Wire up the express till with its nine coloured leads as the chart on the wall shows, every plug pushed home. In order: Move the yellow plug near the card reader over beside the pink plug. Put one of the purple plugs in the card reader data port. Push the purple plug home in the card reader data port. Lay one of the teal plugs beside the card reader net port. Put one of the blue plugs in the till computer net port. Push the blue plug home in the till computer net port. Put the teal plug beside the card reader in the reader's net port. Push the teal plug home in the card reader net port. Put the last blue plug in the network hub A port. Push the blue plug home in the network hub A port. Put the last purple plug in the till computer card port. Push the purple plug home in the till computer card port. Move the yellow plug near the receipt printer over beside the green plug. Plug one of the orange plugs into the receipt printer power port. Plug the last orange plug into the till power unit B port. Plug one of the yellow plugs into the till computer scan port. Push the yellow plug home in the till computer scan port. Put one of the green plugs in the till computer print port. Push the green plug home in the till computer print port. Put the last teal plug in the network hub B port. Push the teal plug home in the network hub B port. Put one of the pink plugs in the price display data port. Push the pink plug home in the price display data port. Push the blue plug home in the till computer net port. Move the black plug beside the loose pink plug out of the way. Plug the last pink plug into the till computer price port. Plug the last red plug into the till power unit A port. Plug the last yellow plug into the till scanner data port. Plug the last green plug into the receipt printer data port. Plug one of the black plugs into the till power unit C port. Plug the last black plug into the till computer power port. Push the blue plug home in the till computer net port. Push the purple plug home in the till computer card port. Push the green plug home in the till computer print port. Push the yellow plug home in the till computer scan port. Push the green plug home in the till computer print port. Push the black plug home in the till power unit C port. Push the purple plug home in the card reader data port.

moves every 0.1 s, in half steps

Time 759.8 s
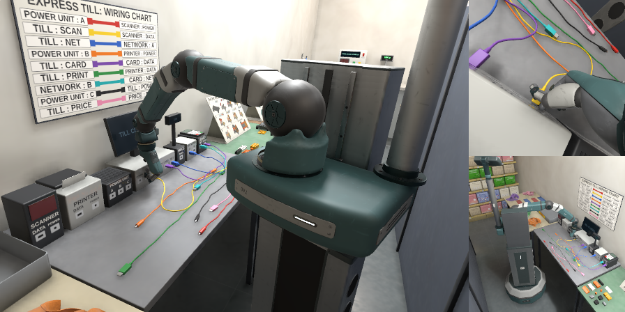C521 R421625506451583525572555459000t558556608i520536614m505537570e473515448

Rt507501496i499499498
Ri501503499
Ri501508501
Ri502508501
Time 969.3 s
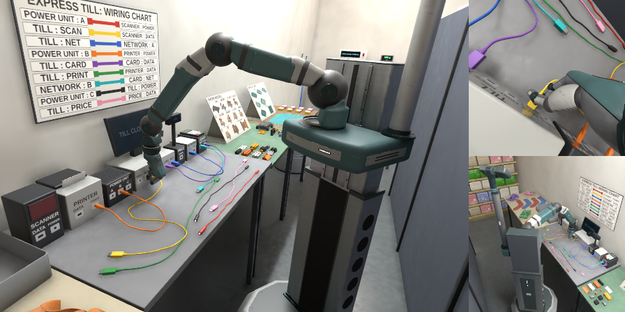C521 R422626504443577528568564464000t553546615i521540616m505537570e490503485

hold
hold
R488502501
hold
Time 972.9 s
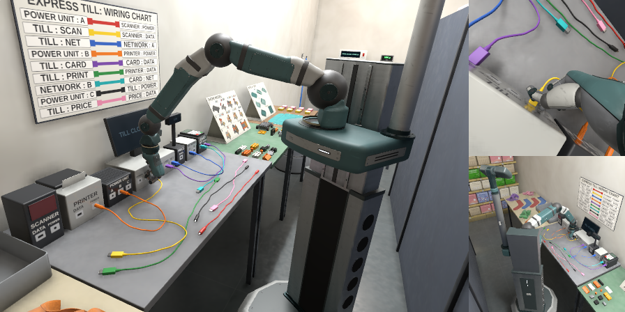C521 R421625505442577527569564465000t559550612i519537614m505537570e490503485

hold
Rt505501498
R502498500
R505494495500500498500
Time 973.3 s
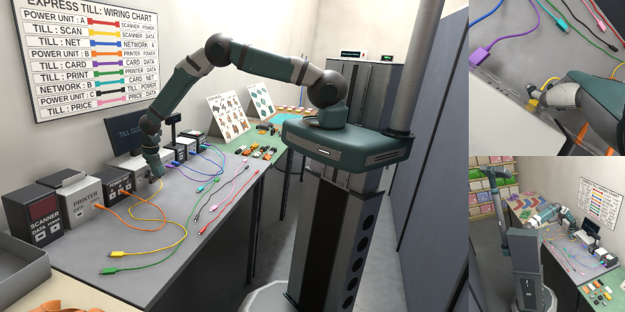C521 R421625505442577528569564465000t564551609i519537614m505537570e490503485

R514496490499500496500
R524498488499500496500
R528500489499500494500
R527500493
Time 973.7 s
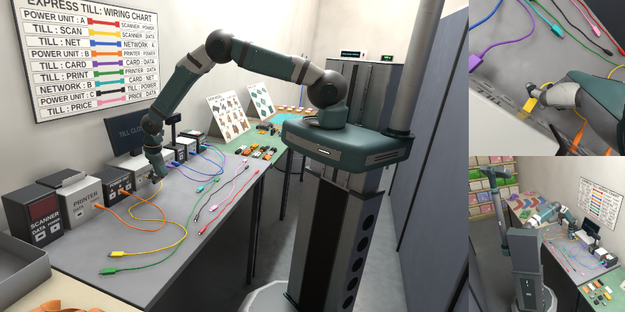C521 R425625503444578527570562465000t565551609i520538615m505537570e491500485

R523504502499500496500
R516504508
R508502508
hold
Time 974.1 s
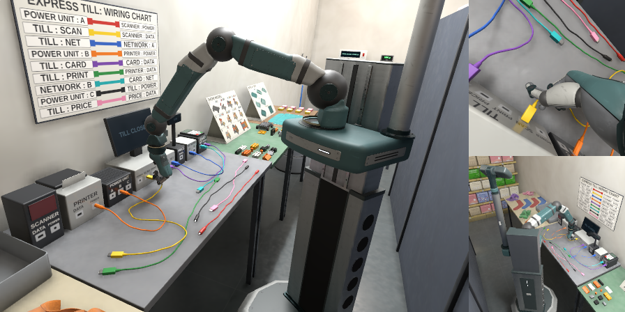C521 R429625504446580527571560464000t565551609i520538615m505537570e491499485

hold
hold
Rt489502504i502507505
hold
hold
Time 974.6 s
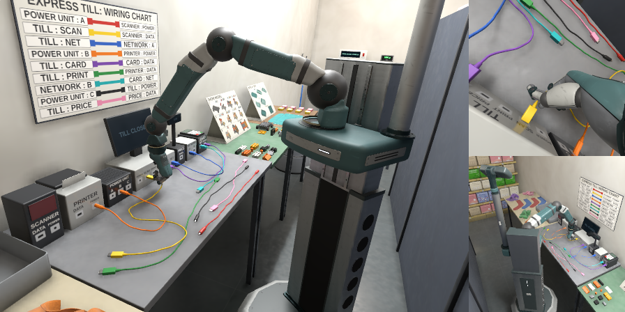C521 R429625504446580527572560464000t560552611i521541617m505537570e491499485

Ri499503501
hold
hold
hold
hold
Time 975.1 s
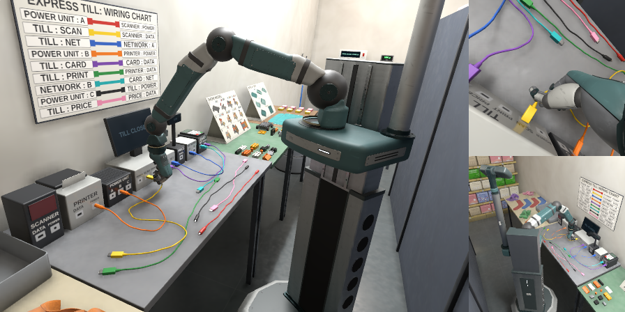C521 R429625504446580527572560464000t554553613i520545619m505537570e491499485

hold
R497498505
R494498508
R492498508
R491500506
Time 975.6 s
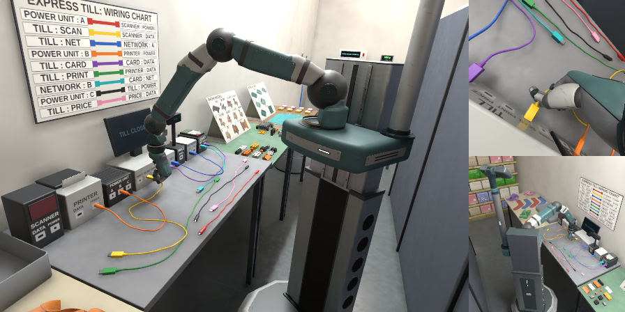C521 R428625505446580527572560464000t554553613i520545619m505537570e491499486

R494498501
R494496500
R492496500
R490496502i500497500
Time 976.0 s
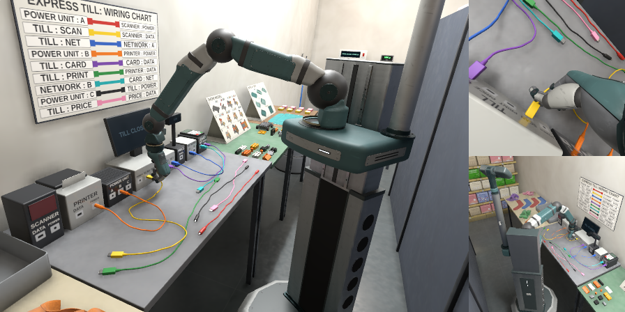C521 R427624505446580527572560464000t554553613i521547620m505537570e491500486

R488496503i500495499
R486498503i499492497
R485500506i498488494
R484502508i498484491
